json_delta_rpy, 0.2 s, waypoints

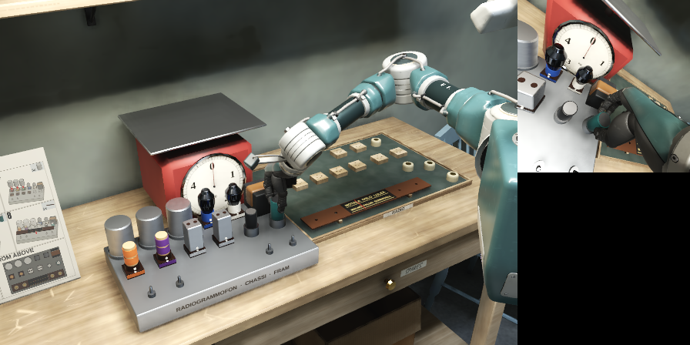R 507 -271 110, 1 0 -100, 57 -82 0, 26, tips 15 26 124, 24 67 125, 6 66 125, -10 43 56, -22 42 51. Base. Camera 234 736 779, 26 -83 -49, -96 -28 -3

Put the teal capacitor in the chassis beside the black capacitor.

{"arm": {"position": {"x": -0.4, "y": 0.3, "z": -0.2}, "rotation": {"roll": 0.3, "pitch": 0.3, "yaw": 0.5}, "grip": 0.28, "thumb": {"thumb_x": 0.0, "thumb_y": -1.0, "thumb_z": 0.0}, "index": {"index_x": -0.1, "index_y": 1.6, "index_z": 0.0}, "middle": {"middle_x": 0.0, "middle_y": 1.6, "middle_z": 0.1}, "ring": {"ring_x": -0.2, "ring_y": 0.3, "ring_z": -0.1}, "little": {"little_x": 0.7, "little_y": -0.8, "little_z": 0.8}}, "base": {"forward": 0.4, "left": 0.4, "turn_left": 0.0}}
